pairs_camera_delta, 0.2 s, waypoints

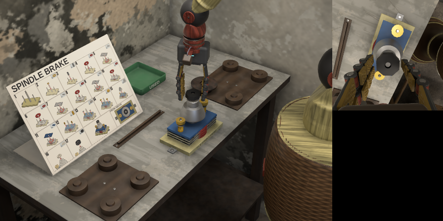R 83 -55 1623, 1 81 58, 97 13 -20, 57. Base. Camera 1072, -1 -81 -58

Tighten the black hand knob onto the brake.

position x=+2 y=+0 z=+0 rotation rx=+0.0 ry=-0.5 rz=-0.4 grip=+2 | base forward=+0 left=+0 turn_left=+0.0
